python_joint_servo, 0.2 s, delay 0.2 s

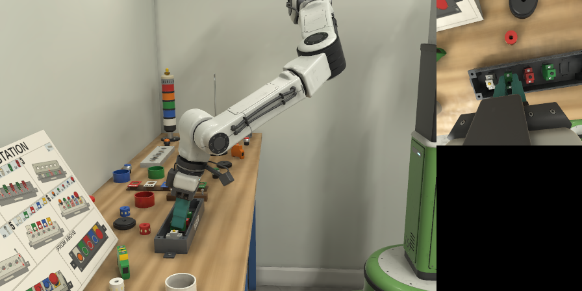R joints -96 70 110 62 -90 -51 34, 652 467 44, 24 0 -97, 0 -100 0, 15. Torso joints 541. Base. Camera 435 1451 459, 12 -97 -23, -99 -12 -3
arm.servo_j([-1.684, 1.228, 1.926, 1.075, -1.573, -0.898, 0.596])
arm.gripper.move(0.015)
torso.move(0.541)
base.move(0.000, 0.000, 0.000)

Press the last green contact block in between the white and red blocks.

arm.servo_j([-1.679, 1.217, 1.925, 1.060, -1.569, -0.893, 0.604])
arm.gripper.move(0.000)
